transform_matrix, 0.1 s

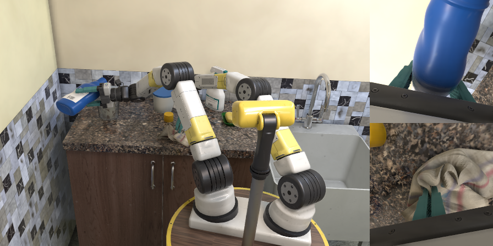R 503 386 21, -11 23 -97, -2 -97 -23, 4. L 412 828 178, -29 95 -10, 15 -5 -99, 61. Camera -1008 35 947, 85 18 -49, 23 -97 4
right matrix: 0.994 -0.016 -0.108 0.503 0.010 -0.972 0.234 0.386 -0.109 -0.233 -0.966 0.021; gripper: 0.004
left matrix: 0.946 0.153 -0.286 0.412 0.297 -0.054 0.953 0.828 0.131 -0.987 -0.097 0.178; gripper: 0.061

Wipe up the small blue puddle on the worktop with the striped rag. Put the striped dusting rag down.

right matrix: 0.994 -0.015 -0.110 0.476 0.012 -0.972 0.233 0.385 -0.110 -0.233 -0.966 0.016; gripper: 0.001
left matrix: 0.951 0.115 -0.289 0.413 0.294 -0.035 0.955 0.828 0.099 -0.993 -0.067 0.181; gripper: 0.053
